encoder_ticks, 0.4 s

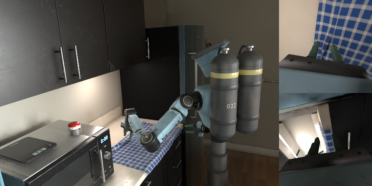R joints 34 31 -98 117 -53 -48 0, 325 56 912, 71 69 -16, -10 -13 -99, 40. L joints -29 51 42 117 -122 89 -51, 303 551 966, 34 7 -94, -69 -65 -30, 40. Torso joints 352. Camera -1141 861 1678, 93 -27 -26, -30 -95 -7
2438,2402,938,3378,1441,1496,2050,40,1717,2626,2528,3375,662,3062,1470,40,352

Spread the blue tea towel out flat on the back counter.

2439,2401,938,3378,1444,1497,2049,40,1720,2631,2513,3361,662,3063,1476,37,352
